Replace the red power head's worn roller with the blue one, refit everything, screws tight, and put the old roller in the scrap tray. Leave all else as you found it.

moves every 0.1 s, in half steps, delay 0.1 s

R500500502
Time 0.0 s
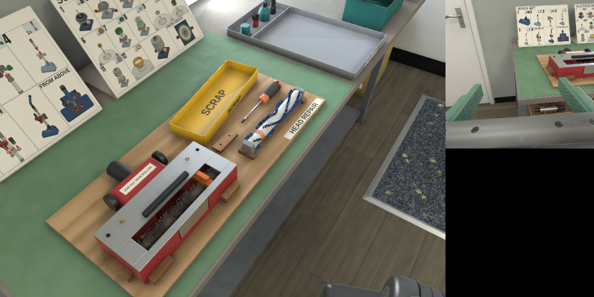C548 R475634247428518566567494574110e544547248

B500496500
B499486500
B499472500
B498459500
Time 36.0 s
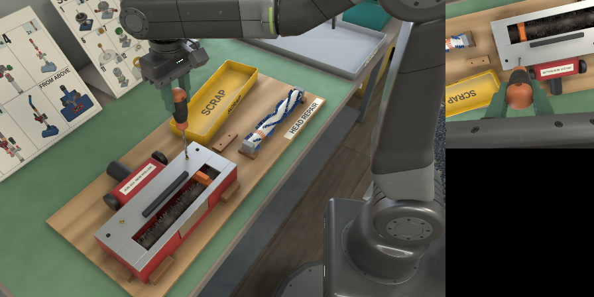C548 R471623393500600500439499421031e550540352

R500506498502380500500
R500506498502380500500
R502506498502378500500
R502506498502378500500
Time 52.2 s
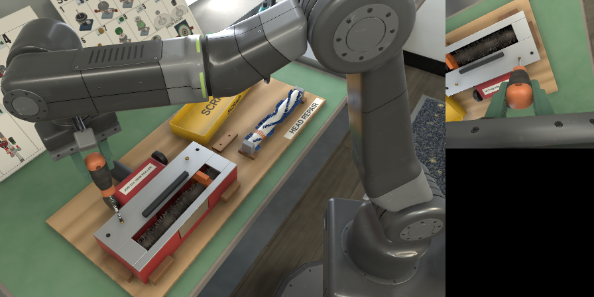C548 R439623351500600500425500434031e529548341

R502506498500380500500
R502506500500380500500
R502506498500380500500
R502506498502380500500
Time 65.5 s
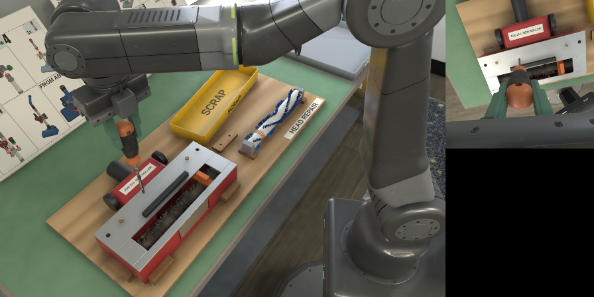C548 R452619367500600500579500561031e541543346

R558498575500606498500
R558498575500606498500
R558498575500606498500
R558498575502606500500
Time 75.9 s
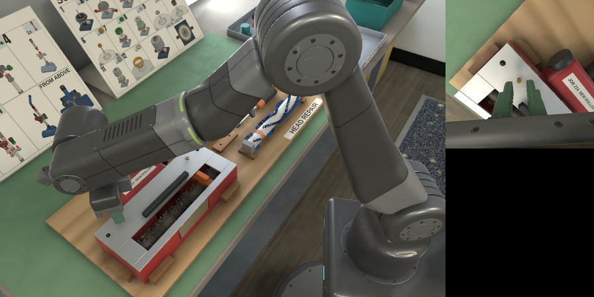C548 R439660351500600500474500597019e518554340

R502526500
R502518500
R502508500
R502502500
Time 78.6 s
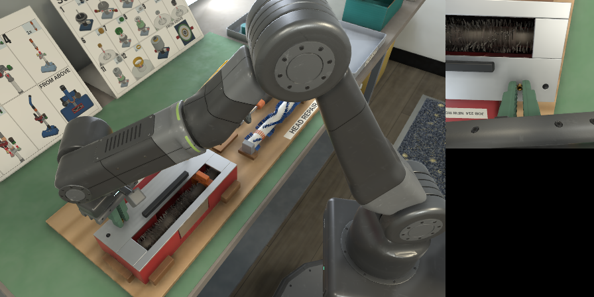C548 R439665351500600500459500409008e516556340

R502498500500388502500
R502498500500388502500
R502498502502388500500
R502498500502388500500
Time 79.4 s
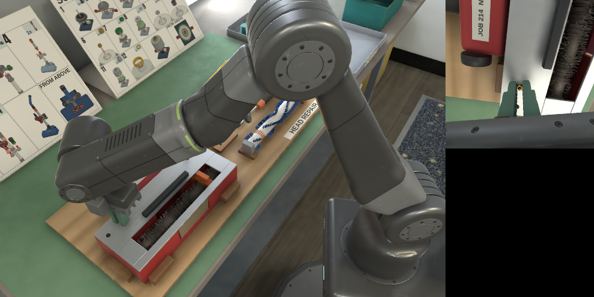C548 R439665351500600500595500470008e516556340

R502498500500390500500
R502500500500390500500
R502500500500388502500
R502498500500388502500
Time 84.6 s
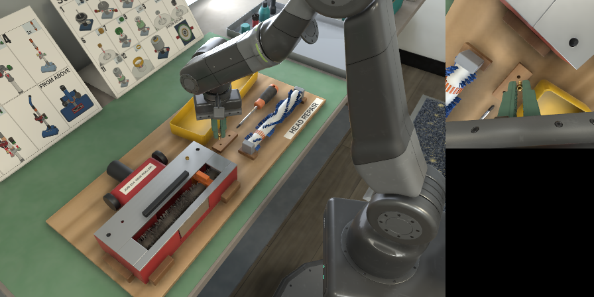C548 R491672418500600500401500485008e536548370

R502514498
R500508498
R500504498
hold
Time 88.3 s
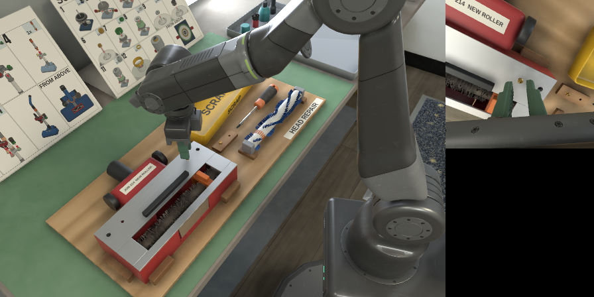C548 R471659393501600500509500600019e536545356

hold
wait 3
R504500500
hold
hold
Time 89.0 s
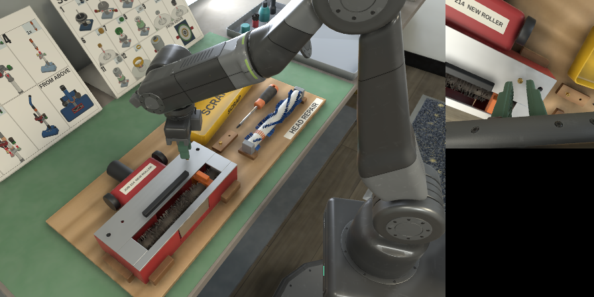C548 R471660393501600500509500600019e536545357

hold
R502510500
R502524500
R502526500
R502520500
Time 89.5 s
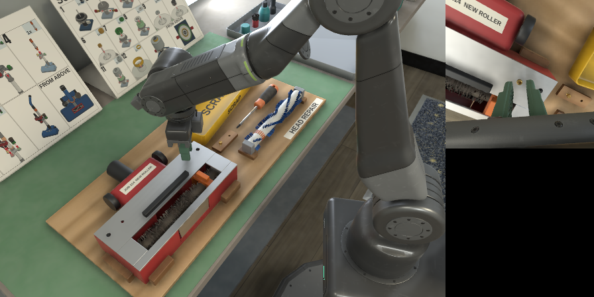C548 R471662393501600500509500600019e534546357

R502510498500500502500
R502502498
hold
R502498500500500500481
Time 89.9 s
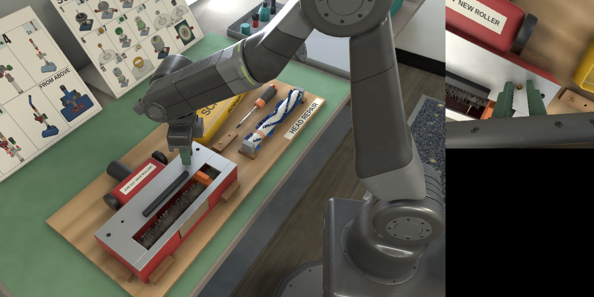C548 R471665393500600500509500600019e533547358

hold
hold
hold
hold
hold
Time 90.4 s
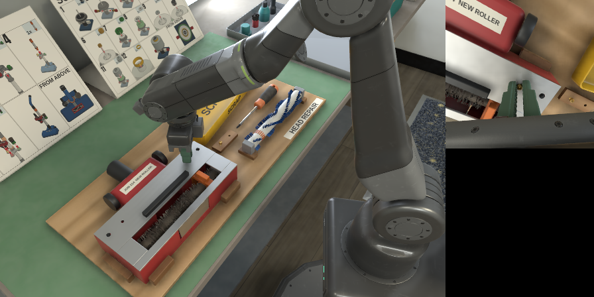C548 R471665393500600500509500600008e533547358

hold
hold
R502498498500454500500
R502498498500406500500
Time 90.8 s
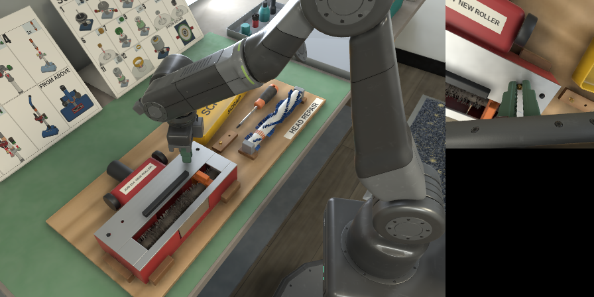C548 R471665393500600500505500600008e533547358

R502498498500388500500
R500498498500386500500
R500498498500386500500
R502498498500386500500
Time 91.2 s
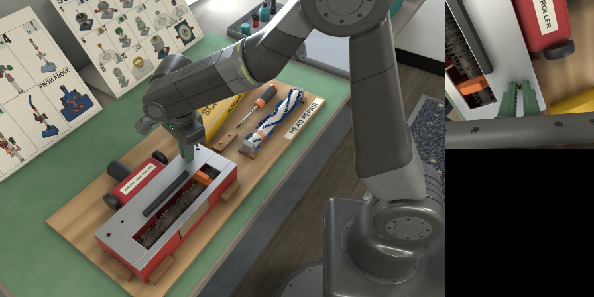C548 R471665393500600500430500572008e533547358

R502498498500386500500
R502498498500386500500
R502498498500386500500
R504498498500386500500
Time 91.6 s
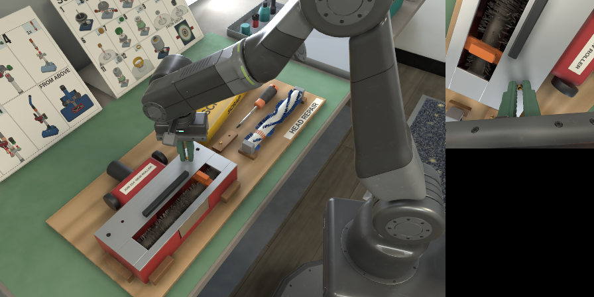C548 R471665393500600500400500496008e533547358

R502498500500386500500
R502498500500386500500
R502498500500386500500
R502498498500386500500
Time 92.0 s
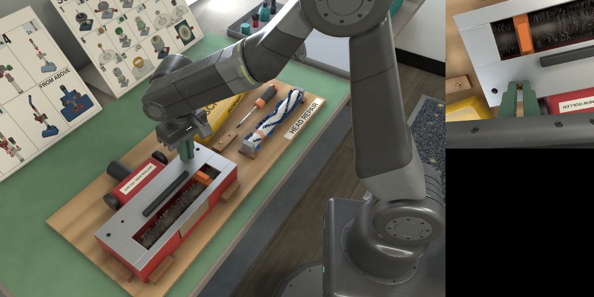C548 R471665393500600500436500423008e533547358

R502498498502386500500
R502498498502386500500
R502498498500386500500
R502498498500386500500
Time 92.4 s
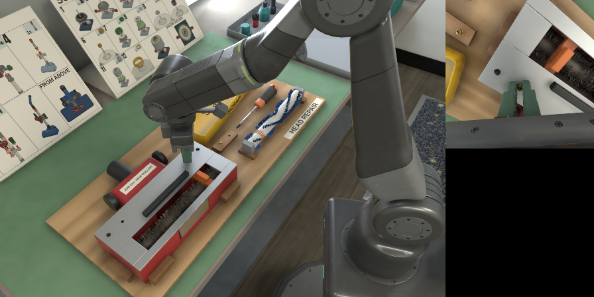C548 R471665393500600500515500401008e533547357

R502498498500386500500
R502498498500386500500
R502498498500386500500
R502498498500386500500
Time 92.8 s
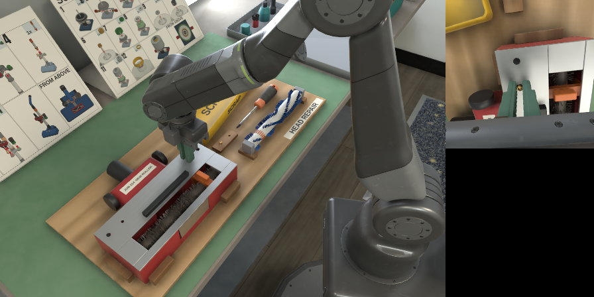C548 R471665393500600500584500445008e533547358

R502498498500386500500
R502498498500386500500
R502498498500386500500
R502498498500384500500
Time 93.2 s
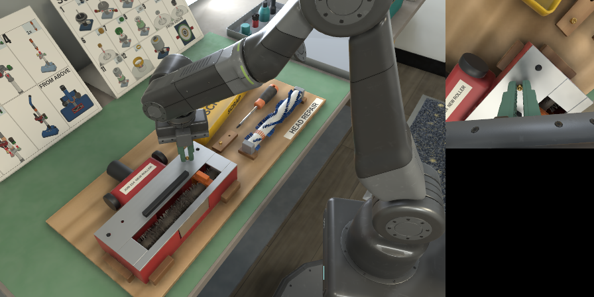C548 R471665393500600500597500526008e533547358

R504498498500384500500
R502496498500394500500
R502494500500434500500
R502492500500474500500
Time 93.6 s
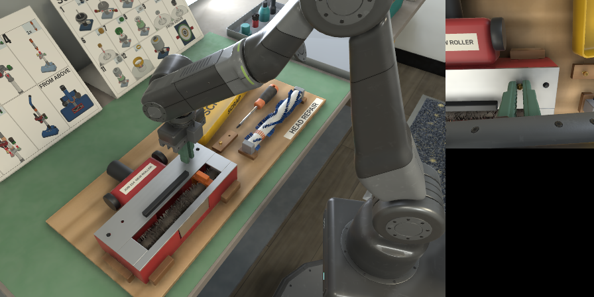C548 R471665393501600500550500586008e533547358

R502490500
hold
hold
hold
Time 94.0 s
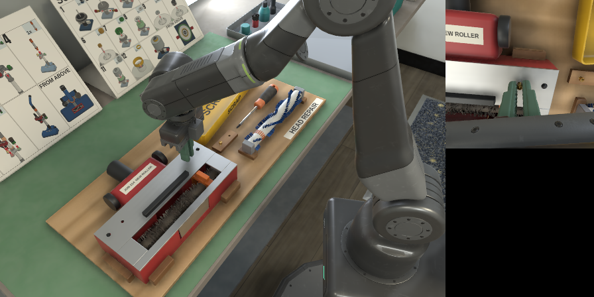C548 R471664393500600500545500589008e533546357

hold
hold
R506482503500512502500
R509466509500526502500
R522468523500556500500
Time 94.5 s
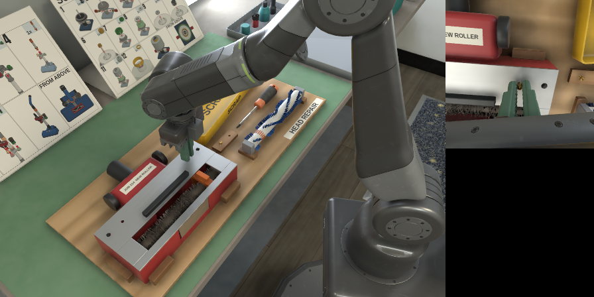C548 R471663393500600499549501587008e534546357

R528482533500584498500
R532490540500598498500
R534492540500602500500
R534496538500602500500
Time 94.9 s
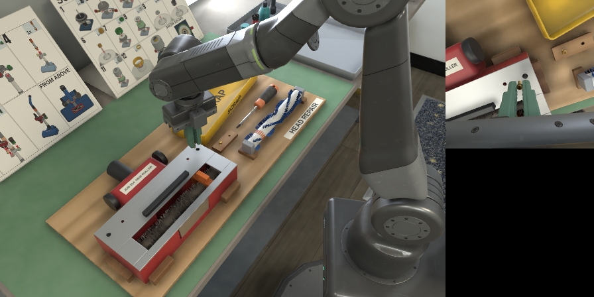C548 R477658400500600499588500548008e539544359

R534498538500600500500
R534498540502600498500
R534498540502602498500
R534500538500602500500
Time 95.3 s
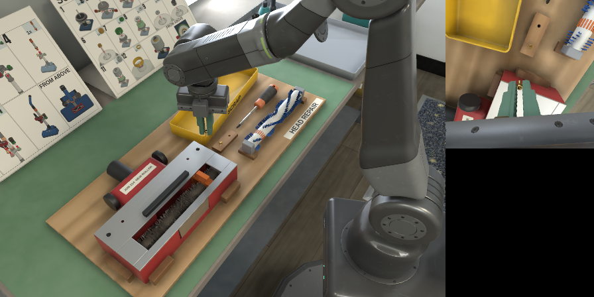C548 R484658409500600500597500474008e542544362

R532502538500602500500
R528510533500602500500
R527520531500602500500
R523530527500600500500
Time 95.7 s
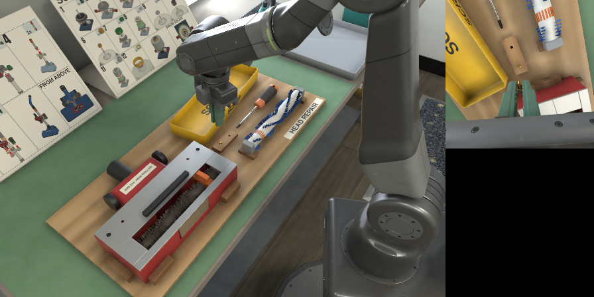C548 R490659417500600500551500414008e543544365

R521536525500600500500
R520540522500600500500
R520538520500596500500
R515530514500574500500
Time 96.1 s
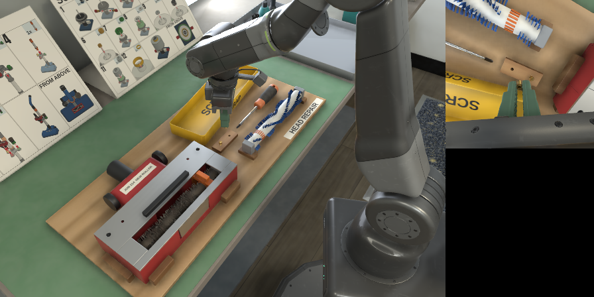C548 R495666423500600500478500403008e541546371

R509518509502550500500
R506508503502526500500
hold
R502498498500502500500
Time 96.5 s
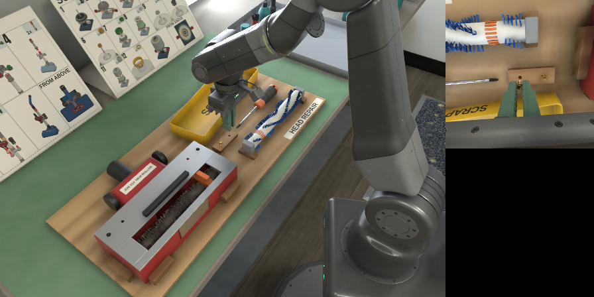C548 R497671425500600500441500420008e539548374

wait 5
R500498498
hold
hold
R498508498
R498518498
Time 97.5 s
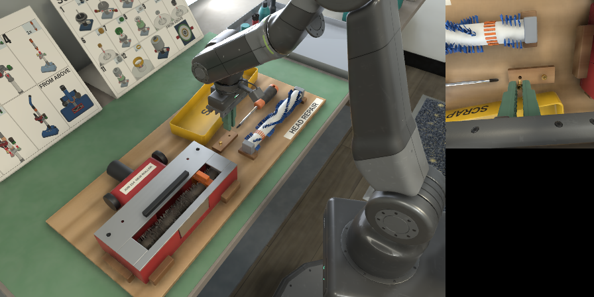C548 R497671425500600500440500420008e539548374

R500518498
R500514498
R500510500
R500506500
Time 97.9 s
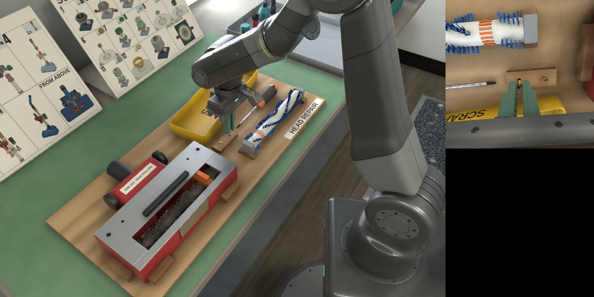C548 R497675425500600500440500420008e536549375

R502500498
R502498496
R502500496
R502500498
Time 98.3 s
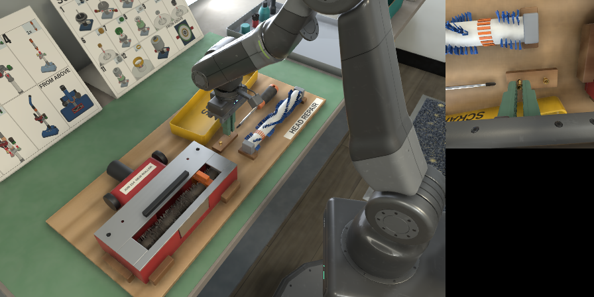C548 R497676425500600500440500420008e536550375

hold
R502498500
R500502500
R500504498
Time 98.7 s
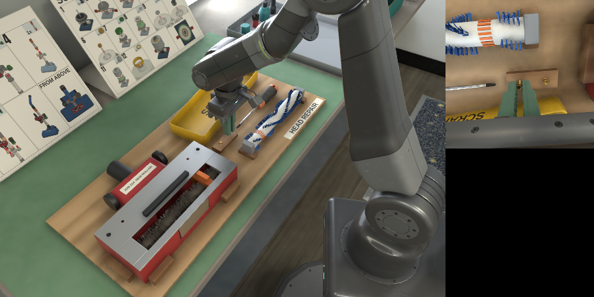C548 R497676426500600500440500420008e536550376

hold
hold
hold
R500504498
R500508498500500500511
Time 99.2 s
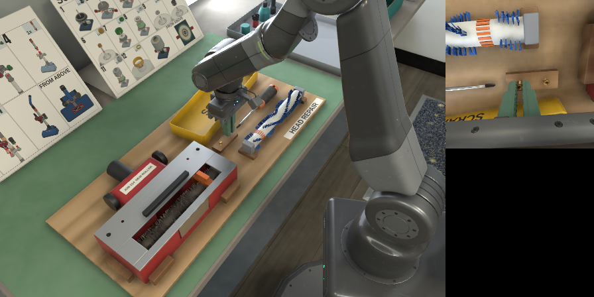C548 R497677425500600500440500420008e535550376

R502506498
R502502498
hold
hold
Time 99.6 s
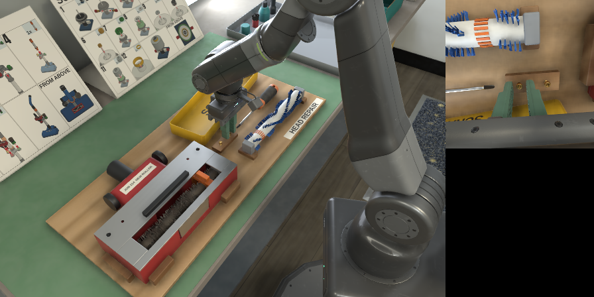C548 R497678425500600500440500420019e535550376

hold
hold
hold
hold
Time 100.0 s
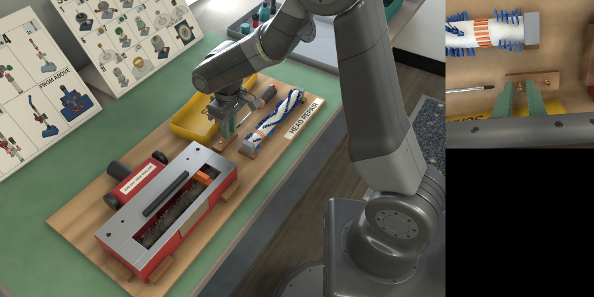C548 R497678425500600500440500420019e535550376

hold
R500472496498504500500
R495444487496512498500
R484422462489536491500
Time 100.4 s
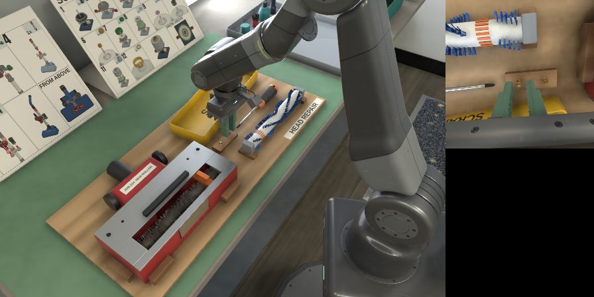C548 R496674425500600499438499422019e536550376

R469416436481562486509
R453430412475574487500
R443452397471576491500
R438470388468576494500
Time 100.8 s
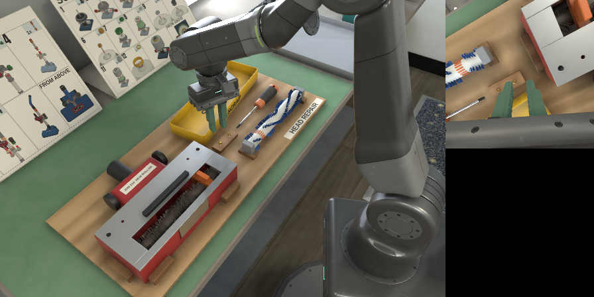C548 R488659410505598483410497457019e539546369

R434478386468574496500
R432482386468574498500
R430482388468574500500
R430476392468574502500
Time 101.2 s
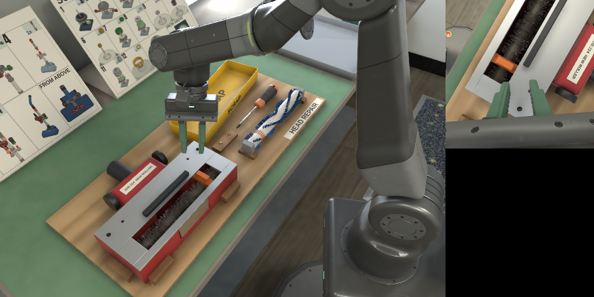C548 R474654386492592462401496512028e539545364

R433474398469572505500
R449476420477558506500
R464480446485540506500
R481488472491520505500
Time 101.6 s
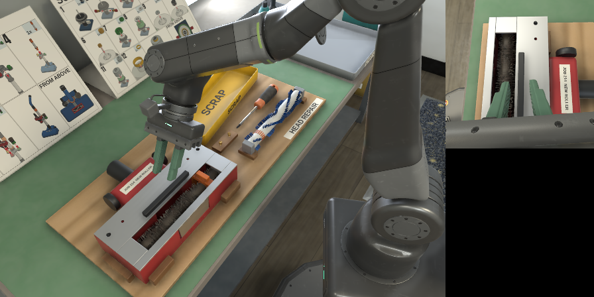C548 R461649367470584454417500556028e542543357

hold
hold
hold
R502500498500502500500
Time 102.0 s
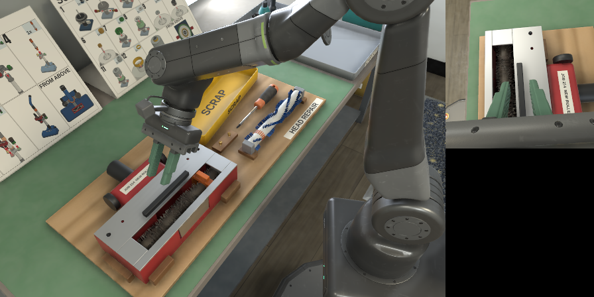C548 R459648365466582454420500560028e544542356

hold
R502508500
R502526500
R502544500
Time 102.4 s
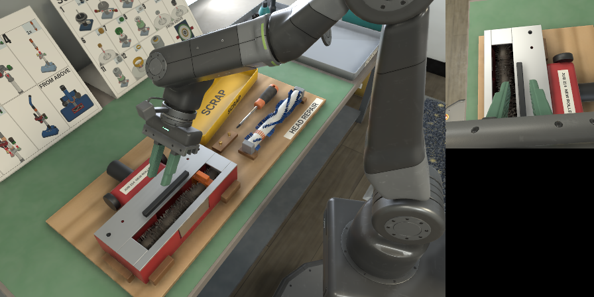C548 R459650365465582454421500561028e544542356

R502556500
R502554500
R502542500
R502524500
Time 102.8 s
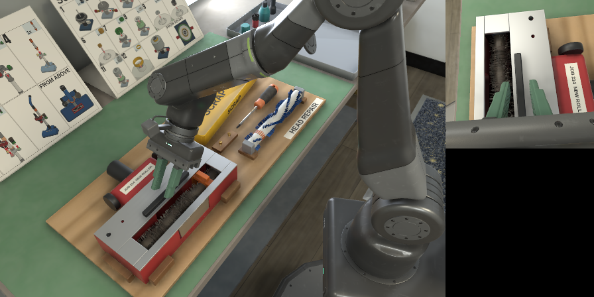C548 R459661365466582454421501561028e537545359

R502508500
hold
R502498498500500500472
hold
hold
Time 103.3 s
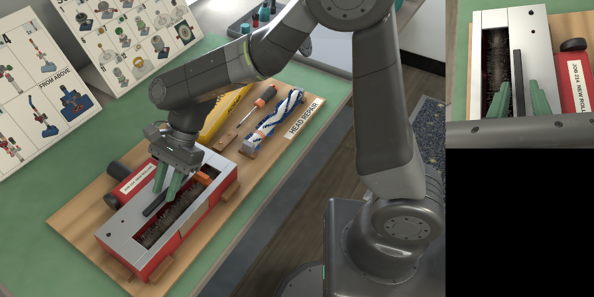C548 R459664365466582454421501561028e535546359

hold
hold
hold
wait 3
R502480500
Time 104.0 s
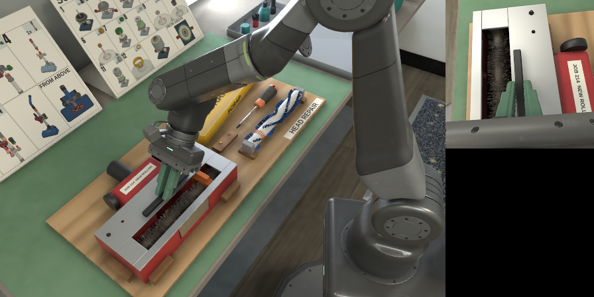C548 R459664365466582454421501561011e535546359

R500458502
R491440507498500498500
R476440517495500493500
R451472539488500485500
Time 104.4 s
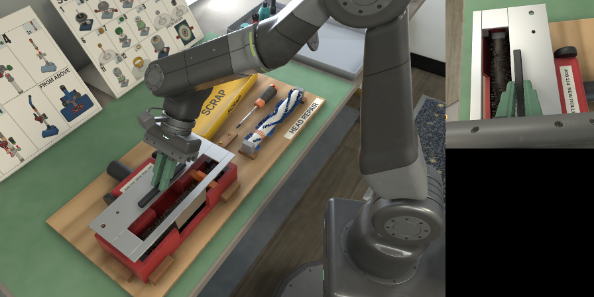C548 R458654366467582453421502561011e538544358

R428508554481500476500
R417528563479500473500
R419528561481500476500
R434522551484500480500
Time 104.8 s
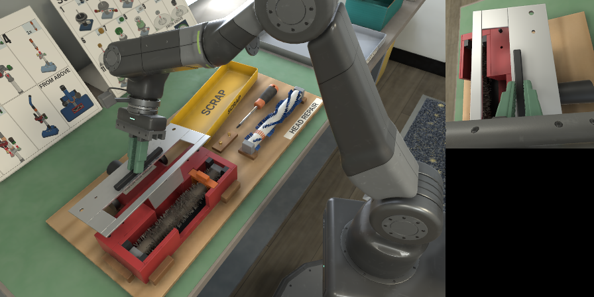C548 R442656378482580442423525559011e522555368

R451520539488500485500
R472518521493500491500
R487518507496502496500
R498510500
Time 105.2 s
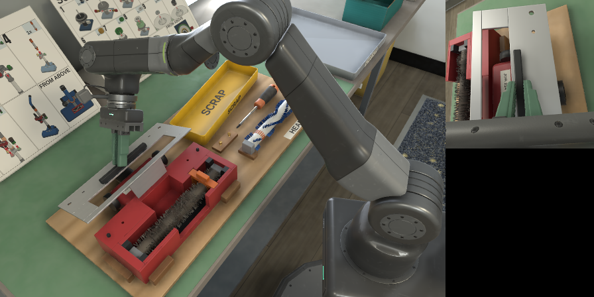C548 R432661385490576436426537556011e507569377

hold
hold
hold
R500500500502500502517
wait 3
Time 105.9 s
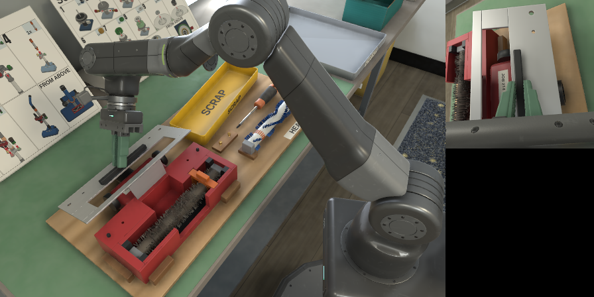C548 R432662386490576435427538556011e506571378

hold
R502498498
hold
hold
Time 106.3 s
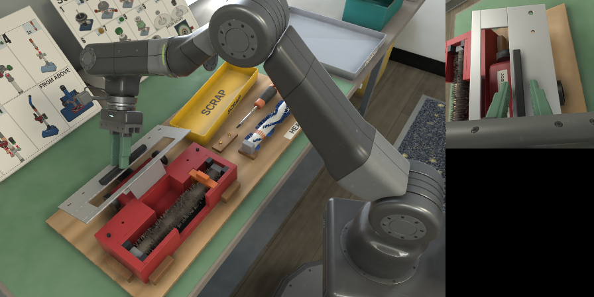C548 R432662386490576436427537557028e506571378

R500474502
R504452504502500502515
R540450500507500511500
R583462495514500518500
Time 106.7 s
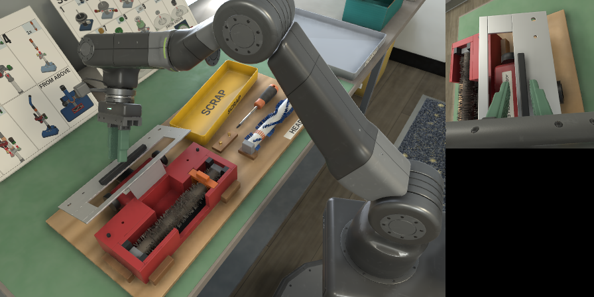C548 R433656386488577437426536557028e508569377

R607472494518500522500
R612484492518498522500
R612500490516498518500
R614510491512500515500
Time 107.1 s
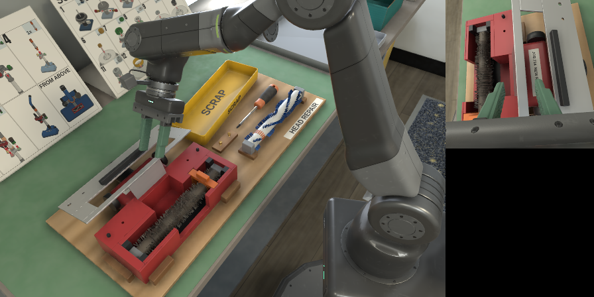C548 R456651385475581447421516560043e528552370

R612518490511500513500
R606520492511500511500
R583518491507500509500
R557512494505498507500
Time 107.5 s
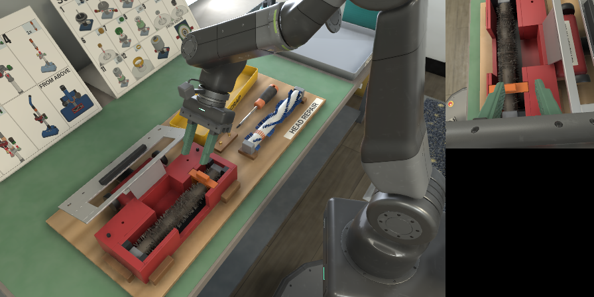C548 R479655383467582453421503561043e546543364

R528506497
hold
hold
hold
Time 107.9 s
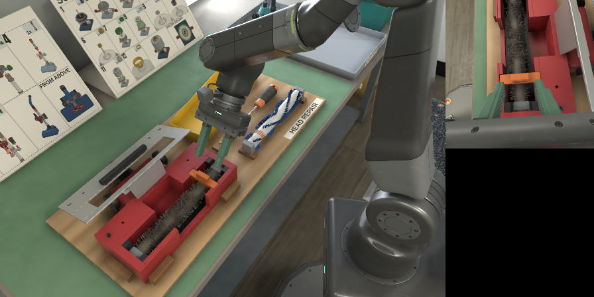C548 R484656383465582454420500560043e551541363

R495508489
R488518481
R485524476
R485526476
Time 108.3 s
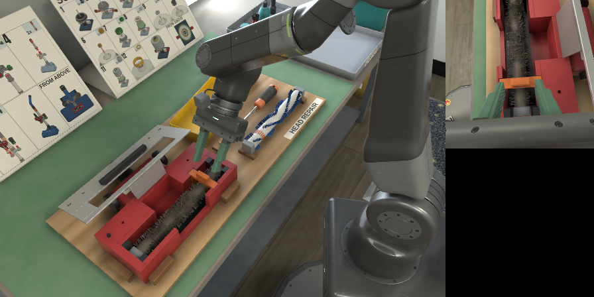C548 R482659380466582454420500560043e549542363

R488526483
R493522489
R498512496
hold
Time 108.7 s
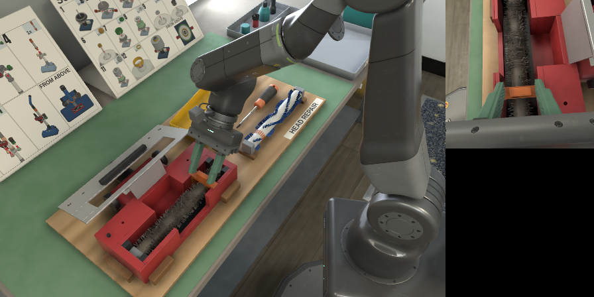C548 R480664377466582454420500560043e544543364

hold
R502500498500502500460
R500500498500502500460
R500498500500500500460
